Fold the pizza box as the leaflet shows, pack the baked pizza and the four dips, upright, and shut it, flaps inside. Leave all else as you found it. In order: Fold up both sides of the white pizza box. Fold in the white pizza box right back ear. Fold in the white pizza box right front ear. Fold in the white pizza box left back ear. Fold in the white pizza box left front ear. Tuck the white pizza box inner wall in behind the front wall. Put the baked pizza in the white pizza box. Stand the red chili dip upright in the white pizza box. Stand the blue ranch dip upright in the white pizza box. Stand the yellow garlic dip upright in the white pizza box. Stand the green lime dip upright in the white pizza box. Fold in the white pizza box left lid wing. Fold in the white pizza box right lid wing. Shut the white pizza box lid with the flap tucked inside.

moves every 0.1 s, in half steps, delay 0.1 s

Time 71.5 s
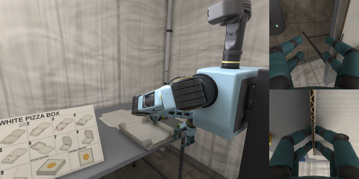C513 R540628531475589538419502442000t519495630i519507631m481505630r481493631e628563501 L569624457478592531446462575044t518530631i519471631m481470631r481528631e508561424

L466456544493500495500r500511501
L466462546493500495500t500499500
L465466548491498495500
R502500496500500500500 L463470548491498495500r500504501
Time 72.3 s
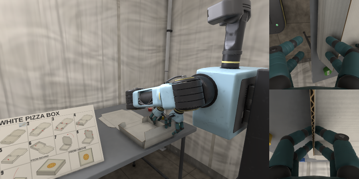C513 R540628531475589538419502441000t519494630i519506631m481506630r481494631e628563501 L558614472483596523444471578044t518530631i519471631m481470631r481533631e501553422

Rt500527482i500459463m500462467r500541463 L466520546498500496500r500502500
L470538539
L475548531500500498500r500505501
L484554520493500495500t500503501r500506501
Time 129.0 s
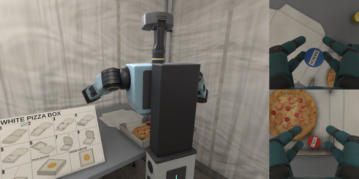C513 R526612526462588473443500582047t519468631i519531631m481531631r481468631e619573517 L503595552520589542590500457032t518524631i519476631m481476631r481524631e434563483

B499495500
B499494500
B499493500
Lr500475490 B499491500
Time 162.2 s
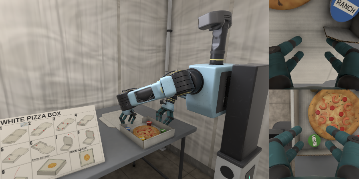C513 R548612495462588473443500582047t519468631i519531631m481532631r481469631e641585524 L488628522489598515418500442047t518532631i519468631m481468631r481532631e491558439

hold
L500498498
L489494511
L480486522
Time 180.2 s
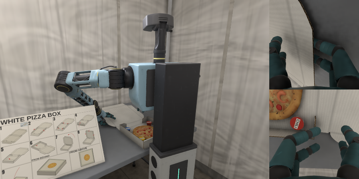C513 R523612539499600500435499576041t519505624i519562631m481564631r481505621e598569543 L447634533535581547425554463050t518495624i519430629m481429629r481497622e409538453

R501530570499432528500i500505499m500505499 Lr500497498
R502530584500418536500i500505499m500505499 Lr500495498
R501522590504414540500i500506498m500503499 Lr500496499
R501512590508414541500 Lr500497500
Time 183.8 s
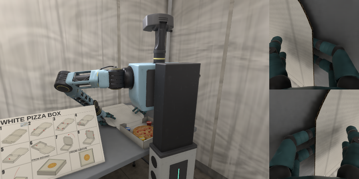C513 R513635580444580481440444443049t519505624i519571629m481571629r481505622e600572541 L447634533534582546424553461050t518495624i519430629m481429629r481495622e409538453

R500496496512508455500 L504500502462494522500e510504541
R500498498511506453500r500499500 L502500502460494524500r500501499
R500498498511506453500 L502500502460494526500r500503500e515506553
R498498498511506453500t499501500 L502500502460494526500
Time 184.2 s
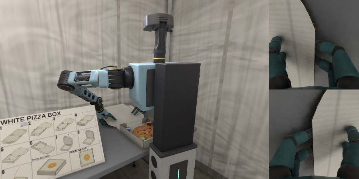C513 R513635580464593488427464443050t519504624i519571629m481571629r481504622e596568544 L447635533524593529421535450050t518496624i519430629m481429629r481495622e411538459

R498498496513504452500t499502499m500498501r500501499 L504502502461496528500t500498500r500503500
R495494494515502452500t499504498r500503497 L506496501461498530500t501496498m500502501r500500498
R493488493518502454500t499506497i500499501m500496502r500505496 L510490503463498534500t501495497r500497498
R487480489520502460500t500507495m500495502r500507494 L513486505466498538500t501493495i500501501m500503501r500494496
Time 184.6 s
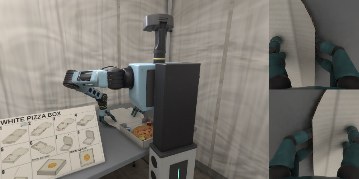C513 R514635580488599495419487443052t518504625i519571629m481572629r481502623e588565547 L447635533509599509418512444052t519497626i519429629m481428629r481499623e414537469

R484472485521500466500t501507495i500498502m500495503r500509493 L515484507468500541500t500492494r500494497
R478472482517500472500 L513488505472500539500
R469472475516500476500 L510492503479500530500t499501500r500497499
R461480470507500489500 Lt499502500i500499499r500496498
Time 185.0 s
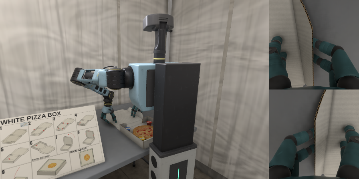C513 R512632579507600505418508443046t518506624i519568631m481566632r481504622e579563548 L448632533490599493418488444048t519494624i519430630m481431629r481497622e420536480

R457494468497500506500t500499500i500504497m500507496r500501499 L506506499489500513500t498503500i500498498r500495497
R459506470484500522500m500507496r500502499 Lt498500499i500497498r500494496
R465516473479498530500r500503499 Lt499498498i500496498
R472524477481498528500t500507496i500501500m500502499r500508496 L504510498497500506500t500494497
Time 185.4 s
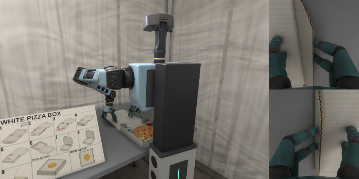C513 R506631575504600503418505443055t518500626i519571629m481571629r481501624e575563547 L448631534486599490419483444052t517498625i519430629m481431629r481498624e423535484

R476526480t500512493r500511494 L504510498498500502500
R478524482500500502500t500516490r500511492 L504508500503500494500
R480520484512500483500t500518489i500499500m500499501r500503497 L504504500509500485500t502497499i500501501
R489512489518502474500t500515491r500497502 L513496505t503496499i500503502e493496491
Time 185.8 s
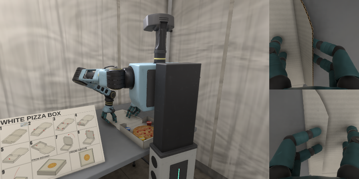C513 R503634572497600498418496442045t519510620i519572629m481572629r481511618e575565546 L448632533489599492419486443050t517496624i519430629m481431629r481497623e422535483

Rt500504500r500494504 L523484514498500502500i500503502e516490523
R502508496509502489500t500493506i500499500m500499500r500491506 L538482522t503495498i500501501r500494496
Rt500488508m500499500r500488508 L547490530502502498500t501494496i500499499
Rt500489506r500487507 L547504530512500483500t500493494i500498499
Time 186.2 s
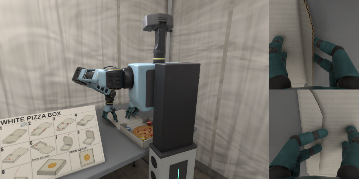C513 R502633571505600504418507443039t519515619i519570629m481570629r481508619e570564545 L450630535490599493419488443050t521497626i519431630m481431629r481498624e422535483

R504514500502500496500t500485508i500502500r500487507 L541518524521500468500
Rt500481509m500503498r500489506 L532528519527500463500
R504516500t500479510m500506497r500495504 L528534517527502463500
R504514500502500498500 L523530514521500470500t497502502
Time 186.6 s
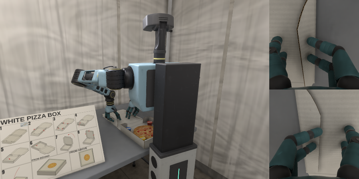C513 R502633571505600504418507443048t519503624i519568631m481569629r481496626e570564545 L456632539506600504418507443049t520494622i519430629m481431629r481492620e421537481

R504510500498500502500t500506498i500505497m500502500r500510495 L517524510514500481500t497501503
R504508500496500504500t500515495i500508496m500499501 L511514507t497500503
R504504500495500509500i500509494 Lt497501503
R500500496495500509500t500515494i500508495 Lt498503504
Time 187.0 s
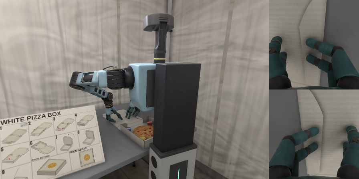C513 R502633572503600502418504443051t519505624i519572628m481573628r481502623e571564545 L459635541517598511419520444046t518492622i519430629m481431629r481491619e419541477

Rt500510495i500502499m500498501 Lt500507506
Rt500502498i500497502 Lt502512507
Rt500493503i500494504 Lt503511507
Rt500490504 Lt503511506
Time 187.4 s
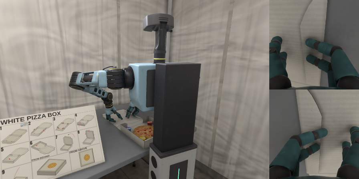C513 R502633572500600501418501443043t519516619i519575627m481571629r481505621e573565546 L459634541517598512420521444046t518492623i519430629m481431629r481491619e419541477

R500502498t500491504r500501500 Lt503511506
Rt500485507
Rt500482508
Rt500480510 Lt501511506
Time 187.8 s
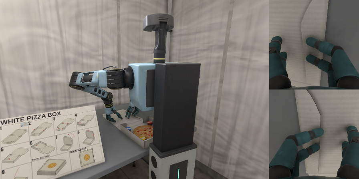C513 R502633571500600500418500443046t519509621i519571629m481571629r481505621e573565546 L459634542517598512420521444047t520493623i519430629m481431629r481491619e419541477

Rt500477511 Lt499511506
Rt500481509 Lt498512506
Rt499492506r500499500 Lt497512507
Rt499506501 Lt497512506
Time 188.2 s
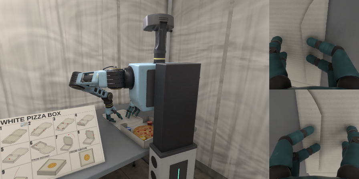C513 R502632572500600500418501443064t519491630i519571629m481571629r481505621e572564546 L459634541517598512420521444048t519494623i519430629m481431629r481491619e419541477

Rt499510499
R504506500495500509500 L496504496496500504500
R506502503486500519500 L489490493493500511500t500511506
R515490509484500524500 L481474488491500515500t502509506e501472506
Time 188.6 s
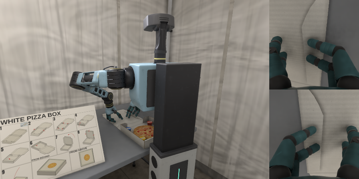C513 R503632572499600499418499443057t518498630i519571629m481571629r481505621e573564546 L459634541516598511420520444050t517496624i519430629m481431629r481491619e419541477

R528474517491500515500t500503499 L472462479491500515500t503506504e494464497
R536460523499500506500t500503500 L465456471493500511500t503500502
R543452526502500500500t500503500e536476517 L461448468495500509500t502494497
R541436524502500498500t499504500 L463436470t500493496
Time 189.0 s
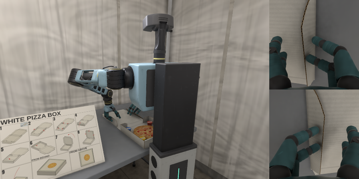C513 R506628575491599494419490443053t518502629i519571629m481571629r481505621e580564547 L454628538509599507419511443056t520502628i519430629m481431629r481491619e418536476

R532420519504500496500t499504499 L471420475495500507500
R521424512503500494500 L482424484t499497498
R513448505 L491448491
hold
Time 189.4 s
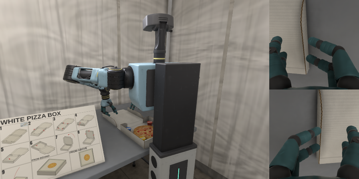C513 R511616578494600497418493443049t517506628i519571629m481571629r481505621e585559550 L449616534506600505418508443050t519496625i519430629m481431629r481491619e414530470

L500492498
hold
hold
R515490529508508501500t501489503i500489502m500490502r500480509 L531460509511530507500t499515505i500510502m500510502r500519509
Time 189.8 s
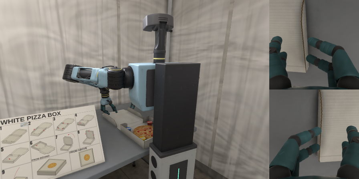C513 R512615578495600497418494443048t517507628i519571629m481571629r481505621e585558550 L449615534506600504418507443050t519495624i519430629m481431629r481491619e414529469

R528480558516514500500t502470503i500483502m500484502r500472510 L562420520521560514500t499528507i500516502m500516502r500532512
R540476580522520502500m500485501 L585388530530584521500e516448523
R545480588526522501500i500488500m500488500 L594380533533590525500i500512500m500512500e521440526
R547488590526524501500i500489500m500489500 L594378533531592529500i500511500m500511500
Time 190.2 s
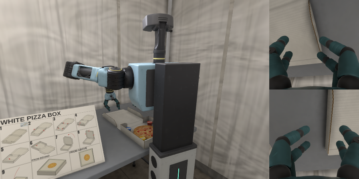C513 R516612588494600505414498449059t519481632i519556631m481556631r481481631e587556551 L458602538501599515404505473060t518520631i519444631m481445631r481517630e415525470

R545494590526524501500i500489500m500488500 L594380533529592533500i500511500m500511500
R543496592526524503500i500488500m500488500r500499500 L592378533528590537500i500511500m500511500
R543500592529524505500i500489500m500489500 L592378533528588539500i500511500m500511500
R543506590529524505500i500489500m500489500 L594378533526586544500i500511500m500511500e554428539
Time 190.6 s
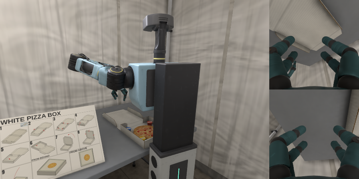C513 R523611603495598520408503461051t519477631i519544631m481544631r481477631e591555551 L473582544495594532404486524052t518523631i519455631m481457631r481523631e419514475

R545516590529524505500i500488500m500488500 L593380531525586548500i500511500m500511500
R545528590529522507500i500488500m500488500 L593380531523584552500i500511500m500512500
R540534584527522507500i500488500m500488500 L587386530523578552500i500512500m500512500
R530528559520516504500t500503499i500497499m500497499r500504499 L562418522518554538500t500499500i500501500m500501500r500499500
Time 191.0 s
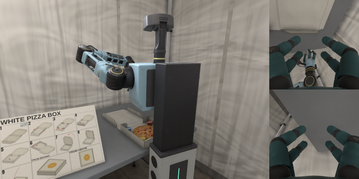C513 R530614619495593535403505475039t519477631i519531631m481531631r481477631e592555551 L488562550490587549433457561040t518523631i519467631m481469632r481523631e429503482

R515516531512508503500t500509497i500490497m500490497r500513496 L535454511510530521500t500495498i500505498m500505498r500493498
Rt500502499i500497499m500497499r500502499 Lt501500500i500506500m500504500r500501500
R500500500t500504499i500489498m500489498r500507498 Lt500501500r500501500
Rt500495501i500499501m500499501r500493502
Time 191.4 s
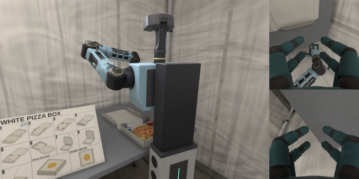C513 R533617625496591542402505480026t519482630i519524630m481524630r481484629e591556551 L494554553488582556452446569031t519521630i519474631m481474631r481520630e435497484

Rt500496501 Li500502500m500502500
hold
Lr500501500
R498498496 L498500496
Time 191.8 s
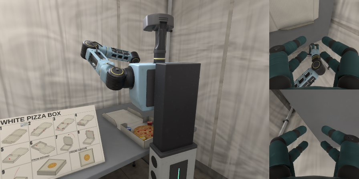C513 R533617625496591542402505480029t519478631i519523631m481522631r481478631e592556551 L494554553488582556452446569030t518523631i519477631m481477631r481522631e435497484

hold
hold
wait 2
B499500501
B493497509
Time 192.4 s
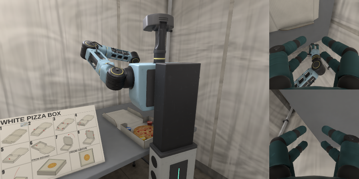C513 R533617625496591542402505480029t519478631i519523631m481523631r481477631e591556551 L494554553488582556452446569030t518523631i519477631m481477631r481523631e435497484

B482493523
R503496494 B469488539
B458483552
B450479562
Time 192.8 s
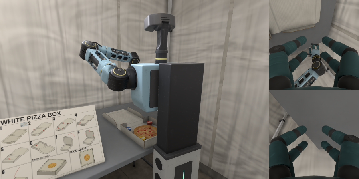C513 R526618620493591541404505474029t519478631i519523631m481523631r481477631e591556548 L492554545485582555447446566030t518523631i519477631m481477631r481523631e438497472

L504498496 B446477568
B445476570
B448478566
B454481558
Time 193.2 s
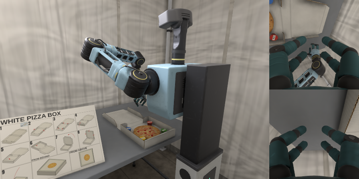C513 R512617596485591540411505455029t519478631i519523631m481523631r481477631e588556540 L493554516474582551436446554030t518523631i519477631m481477631r481523631e453497435

B463485547
B474489533
B487495517
hold
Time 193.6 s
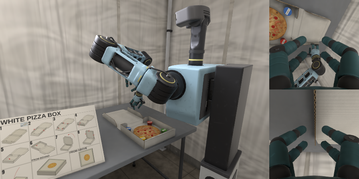C513 R504617579479591537418505443029t519478631i519523631m481523631r481477631e586556534 L496554497467582547429446544030t518523631i519477631m481477631r481523631e469497411

hold
hold
hold
hold
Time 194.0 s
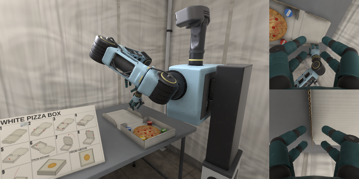C513 R502618579479591536419505442029t519478631i519523631m481523631r481477631e586556534 L495554497467582546428446544030t518523631i519477631m481477631r481523631e470497410

hold
hold
hold
hold
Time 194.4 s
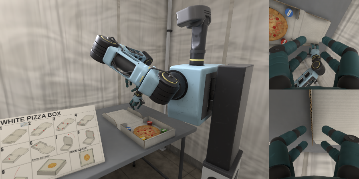C513 R503617578479591537419505442029t519478631i519523631m481523631r481477631e586556534 L496554496467582547428446544030t518523631i519477631m481477631r481523631e470497410

hold
hold
R498514504
R495530513
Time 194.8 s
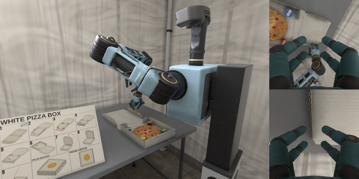C513 R503617578479591537419505442029t519478631i519523631m481523631r481477631e586556534 L496554496467582547428446544030t518523631i519477631m481477631r481523631e470497410

R492542519
R492546519502500500500
R494546519
R496544517
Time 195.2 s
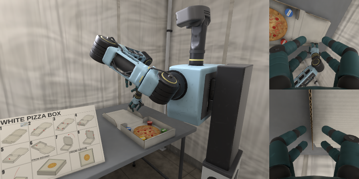C513 R502623581479591536419505442029t519478631i519523631m481523631r481477631e582558531 L496554497467582547428446544030t518523631i519477631m481477631r481523631e470497410

R497530512
hold
hold
hold
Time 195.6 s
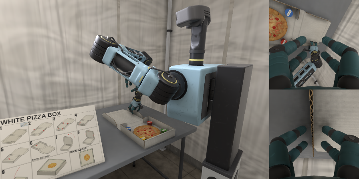C513 R501629584479591537419505442029t519478631i519523631m481523631r481477631e578559529 L496554497467582547428446544030t518523631i519477631m481477631r481523631e470497410

hold
R502498498t500504500i500496500m500496500r500505500
hold
Rt500504500r500505500
Rt500504500i500496500m500496500r500505500
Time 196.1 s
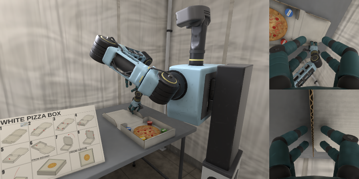C513 R501629584479591537419505442023t519481631i519520631m481520631r481481631e578559529 L496554497467582547428446544030t518523631i519477631m481477631r481523631e470497410

Rt500504500i500496500m500496500r500505500
Rt500504500r500505500
Rt500504500i500496500m500496500r500505500
Rt500504500i500496500m500496500r500505500
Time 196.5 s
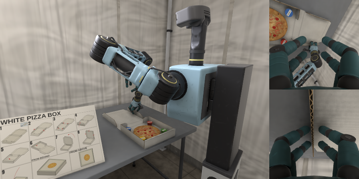C513 R501629584479591537419505442015t519485631i519516631m481516631r481486631e578559529 L496554497467582547428446544030t518523631i519477631m481477631r481523631e470497410

Rt500504500i500496500m500496500r500505500
Rt500504500i500496500m500496500r500505500
Rt500504501i500496501m500496501r500500499
Rt500504500i500496500m500496500
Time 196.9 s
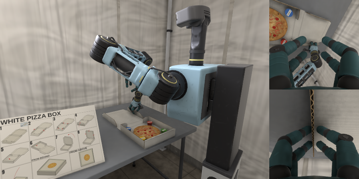C513 R501629584479591537419505442006t519490631i519512631m481512631r481490632e578559529 L496554497467582547428446544030t518523631i519477631m481477631r481523631e470497410

Rt500505500i500496500m500496500
Rt500499500i500495500m500495500r500499500
R502494496504500502500t500499500i500495500m500495500
R505472491517500510500t500507497i500492496m500492496r500507497
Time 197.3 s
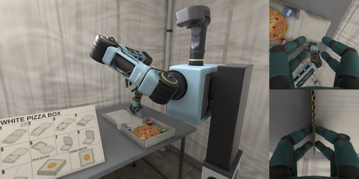C513 R501629584479590537419505442001t519491632i519508631m481508631r481489630e578559529 L496554497467582547428446544030t518523631i519477631m481477631r481523631e470497410

R512448483532502519500t500521489i500476485m500476485r500525486
R520428474543502528500t500531480i500464470m500465471r500538471
R525424465547500532500t500531477i500461465m500462466r500539467
R526424459550500533500t500530478m500463467r500538469
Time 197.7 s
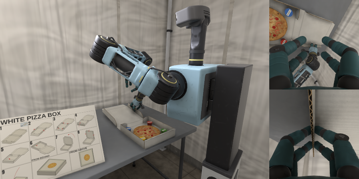C513 R502621582471580553418507444000t519493630i519506630m481505630r481492629e588560533 L496554497467582547428446544030t518523631i519477631m481477631r481523631e470497410

R526428455550500533500
R527430451550502533500t499529480
R531434449552502533500
R535438444552502533500
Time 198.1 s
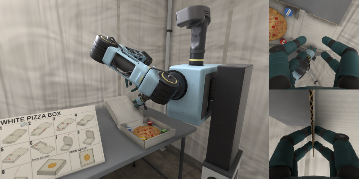C513 R507609576459556572416508446000t519494630i519506630m481504630r481492629e603561535 L496554497467582547428446544030t518523631i519477631m481477631r481523631e470497410

R538444442552502535500e541518490
R540452438552502535500e533520489
R542458436552502535500 L500498500
R540466438548502533500 L491496513498504500500
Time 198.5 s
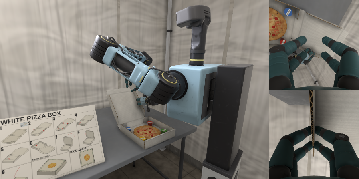C513 R513599567452525584414507449000t519494630i519506630m481504630r481492629e611564534 L496554497467582547428446544030t518523631i519477631m481477631r481523631e470497410

R536472442543502530500 L483492532494508503500
R529480451537502525500 L466486564490516505500
R524486459530502519500 L451480593487522507500
R521492466524502516500 L441474612483528508500
